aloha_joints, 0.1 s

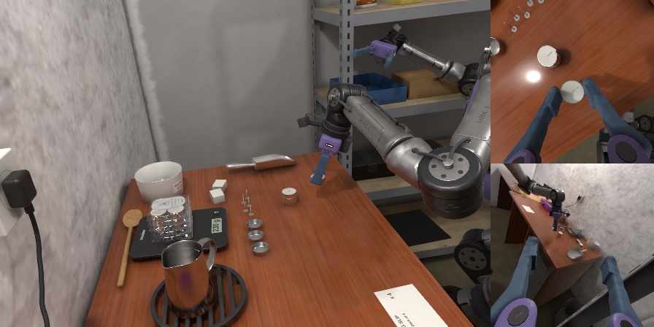R joints 35 29 -18 97 -65 74 -73, 495 -110 256, -2 100 -7, 96 4 26, 100. L joints 7 62 -9 125 50 -93 -127, 418 406 74, 31 11 -94, 33 -94 0, 36. Torso joints 165. Camera -30 1200 541, 59 -69 -42, -78 -62 -10
[0.122, 1.082, -0.160, 2.175, 0.879, -1.622, -2.224, 0.36, 0.603, 0.504, -0.315, 1.689, -1.126, 1.296, -1.268, 1.00, 0.165]

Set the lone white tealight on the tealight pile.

[0.149, 1.078, -0.170, 2.135, 0.880, -1.620, -2.237, 0.26, 0.604, 0.503, -0.316, 1.687, -1.126, 1.296, -1.268, 1.00, 0.165]
